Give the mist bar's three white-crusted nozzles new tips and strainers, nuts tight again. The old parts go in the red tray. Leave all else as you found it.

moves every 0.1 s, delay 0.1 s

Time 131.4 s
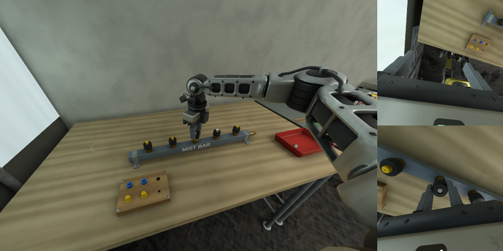C534 R508581355500600500561500579031e571520320 L401509282500600500594500534110e395476214 E480534

hold
hold
R500493500500503500500e500494499
R500486500500505500500e501491498
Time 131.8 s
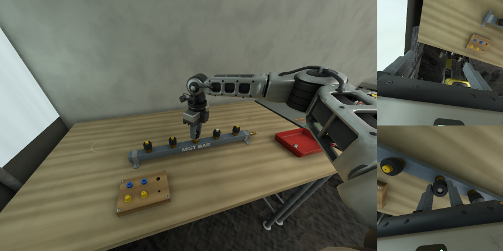C534 R508580355500600500562500579031e571519320 L401509282500600500594500534110e395476214 E480534

R500481500500506500500e500489498
R500481499500506500500
R502485491500509500500
R505491482500512500500
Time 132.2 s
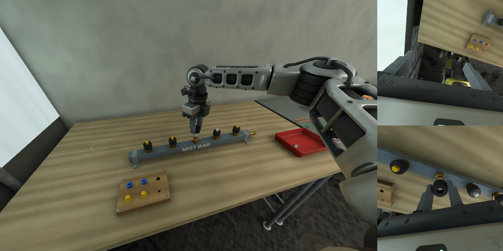C534 R509572353500600500570500572031e572515319 L401509282500600500594500534110e395476214 E480534

R508507471500515500500
R510523462499516500500
R511536460499517500500
R510540465500517500500
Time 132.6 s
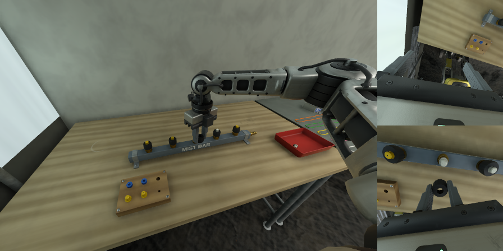C534 R512580339500600500584500554031e580517316 L401509282500600500594500534110e395476214 E480534

R507540476500515500500
R504536487499512500500
R501527494499507500500e498509502
R500519498500503500500e497504502
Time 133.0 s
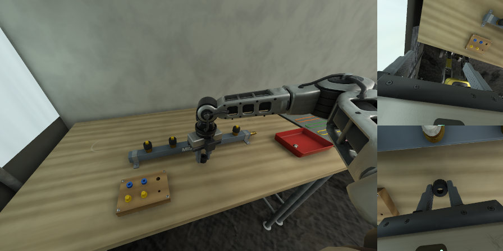C534 R514595332500600500592500538031e582523316 L401509282500600500594500534110e395476214 E480534

R500510500
R500505501500500500515
R500502500
hold
